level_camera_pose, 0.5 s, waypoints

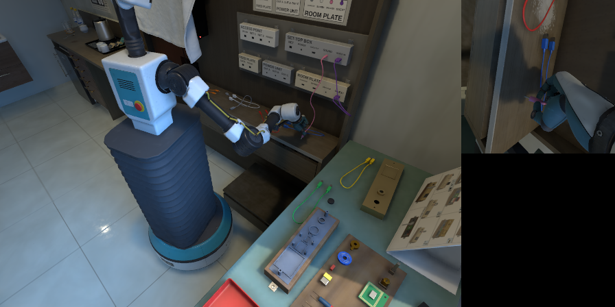R 332 858 1036, 60 77 -22, -2 29 96, 0, tips 18 35 106, 19 55 108, 6 43 69, -10 40 61, -21 40 55. Base. Camera 1643, -5 68 73, 100 7 0
R583715509560577478498529596000t500500500i500500500m500500500r500500500l500500500 B500500500

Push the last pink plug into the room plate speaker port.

R582709509560577478498529596000t501506497i501495497m500500496r500501496l500501497 B500501500
